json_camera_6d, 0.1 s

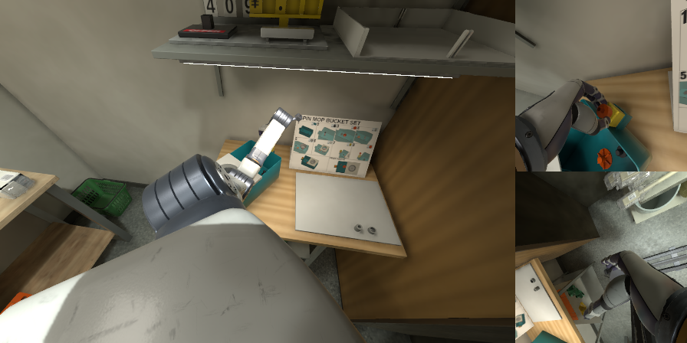R 378 540 244, -11 -43 90, 39 81 43, 96, tips 15 -12 123, 21 106 124, 4 106 125, -13 107 122, -28 104 102. L 62 -154 893, -1 66 75, 42 68 -60, 22, tips 15 -28 124, 24 -65 125, 6 -65 124, -10 -40 60, -21 -40 54. Base. Head 62 49. Camera 752, 0 -65 -76
{"right": {"position": [0.378, 0.540, 0.244], "rotation": [0.913, -0.402, -0.076, 0.393, 0.811, 0.434], "gripper": 0.096, "thumb": [0.015, -0.012, 0.123], "index": [0.021, 0.106, 0.124], "middle": [0.004, 0.106, 0.125], "ring": [-0.013, 0.107, 0.122], "little": [-0.028, 0.104, 0.102]}, "left": {"position": [0.062, -0.154, 0.893], "rotation": [0.908, -0.311, 0.280, 0.419, 0.684, -0.597], "gripper": 0.022, "thumb": [0.015, -0.028, 0.124], "index": [0.024, -0.065, 0.125], "middle": [0.006, -0.065, 0.124], "ring": [-0.010, -0.040, 0.060], "little": [-0.021, -0.040, 0.054]}, "base": [0.000, 0.000, 0.000], "head": [1.082, 0.857]}

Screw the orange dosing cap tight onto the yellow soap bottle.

{"right": {"position": [0.379, 0.540, 0.245], "rotation": [0.913, -0.401, -0.075, 0.392, 0.811, 0.434], "gripper": 0.096, "thumb": [0.015, -0.012, 0.123], "index": [0.021, 0.106, 0.124], "middle": [0.004, 0.106, 0.125], "ring": [-0.013, 0.107, 0.122], "little": [-0.028, 0.104, 0.102]}, "left": {"position": [0.061, -0.154, 0.894], "rotation": [0.997, 0.062, -0.055, -0.083, 0.750, -0.656], "gripper": 0.007, "thumb": [0.016, -0.044, 0.119], "index": [0.023, -0.057, 0.123], "middle": [0.006, -0.058, 0.122], "ring": [-0.010, -0.041, 0.057], "little": [-0.021, -0.040, 0.052]}, "base": [0.000, 0.000, 0.000], "head": [1.081, 0.857]}
